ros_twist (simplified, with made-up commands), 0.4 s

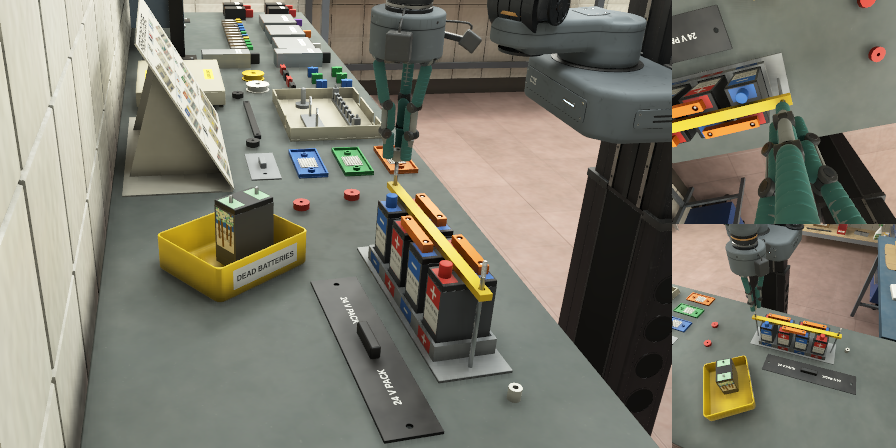R 462 185 169, 0 0 -100, 55 -84 0, 14. Camera 779 1178 561, -20 -87 -45, -98 21 4

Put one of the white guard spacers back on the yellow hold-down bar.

twist: {linear: {x: 0.001, y: 0.000, z: -0.018}, angular: {x: 0.00, y: 0.00, z: 0.00}}
gripper: {position: 0.009}
